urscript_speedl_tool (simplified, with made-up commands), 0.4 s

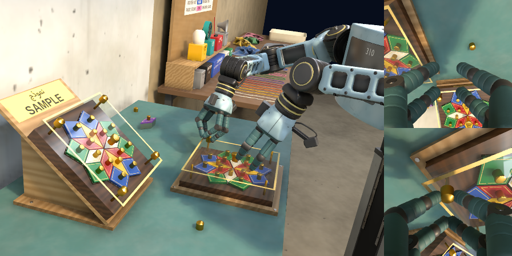R 92 438 1094, -28 91 -32, 76 0 -65, 10, tips 18 -14 130, 19 13 131, -19 5 128, -19 -4 128. L 165 349 770, -38 91 18, -44 0 -90, 20, tips 18 18 131, 19 -18 131, -19 -18 131, -19 18 131. Base. Camera 522, 4 36 93, 99 -10 0

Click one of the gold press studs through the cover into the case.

right: speedl(in_tool([-0.007, 0.000, -0.015, 0.00, 0.00, 0.00]), a=5)
right: rq_move(255)
right: set_thumb([0.000, 0.000, 0.000])
right: set_index([0.000, 0.000, 0.000])
right: set_middle([0.000, 0.000, 0.000])
right: set_ring([0.000, 0.000, 0.000])
left: speedl(in_tool([0.000, 0.001, 0.001, 0.00, 0.00, 0.00]), a=5)
left: rq_move(209)
left: set_thumb([0.000, 0.000, 0.000])
left: set_index([0.000, 0.000, 0.000])
left: set_middle([0.000, 0.000, 0.000])
left: set_ring([0.000, 0.000, 0.000])
set_base([0.000, 0.000, 0.000])
